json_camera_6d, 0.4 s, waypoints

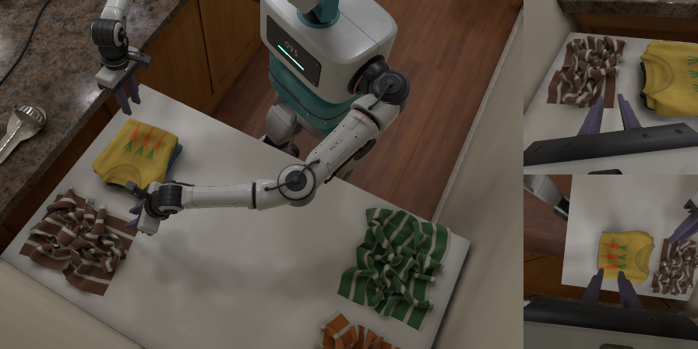R -366 -195 1331, -2 53 85, -43 76 -48, 34. L -363 124 1330, -57 26 78, 16 -89 42, 34. Base. Camera 2121, 0 -44 -90
{"right": {"position": [-0.366, -0.195, 1.331], "rotation": [0.903, 0.373, -0.215, -0.430, 0.763, -0.482], "gripper": 0.034}, "left": {"position": [-0.363, 0.124, 1.330], "rotation": [-0.803, -0.370, -0.467, 0.165, -0.891, 0.423], "gripper": 0.034}, "base": [0.000, 0.000, 0.000]}

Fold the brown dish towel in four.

{"right": {"position": [-0.365, -0.192, 1.329], "rotation": [0.903, 0.372, -0.215, -0.429, 0.763, -0.483], "gripper": 0.034}, "left": {"position": [-0.369, 0.141, 1.356], "rotation": [-0.801, -0.371, -0.469, 0.163, -0.890, 0.427], "gripper": 0.034}, "base": [0.000, 0.000, 0.000]}
